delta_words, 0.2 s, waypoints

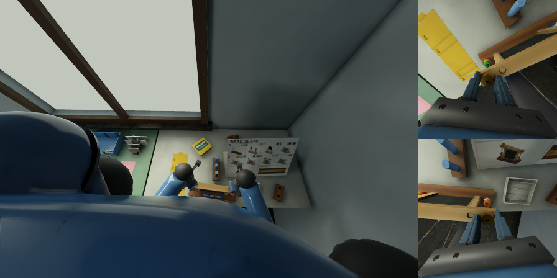R 147 780 139, 0 100 0, 99 0 14, 33. L -103 781 169, 0 100 1, 70 1 -72, 33. Base. Camera 966, 0 87 50, 100 0 0

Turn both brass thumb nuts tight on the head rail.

R up 1 tipaway 0 close 16 L right 0 tipaway 0 close 16 B500500500
